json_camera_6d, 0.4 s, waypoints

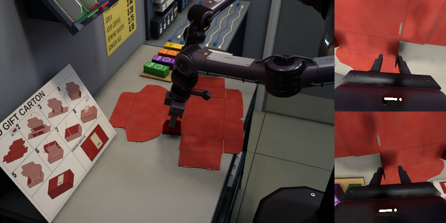R 56 -110 1528, -23 86 46, -15 44 -89, 45. L 21 25 1347, -17 64 75, -14 73 -67, 42. Base. Camera 891, -1 -80 -60
{"right": {"position": [0.056, -0.110, 1.528], "rotation": [0.963, 0.267, -0.026, -0.145, 0.439, -0.887], "gripper": 0.045}, "left": {"position": [0.021, 0.025, 1.347], "rotation": [0.975, 0.221, 0.034, -0.143, 0.733, -0.665], "gripper": 0.042}, "base": [0.000, 0.000, 0.000]}

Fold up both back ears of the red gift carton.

{"right": {"position": [0.050, -0.076, 1.510], "rotation": [0.958, 0.280, -0.058, -0.141, 0.285, -0.948], "gripper": 0.036}, "left": {"position": [0.026, 0.019, 1.384], "rotation": [0.980, 0.192, 0.053, -0.135, 0.837, -0.531], "gripper": 0.036}, "base": [0.000, 0.000, 0.000]}
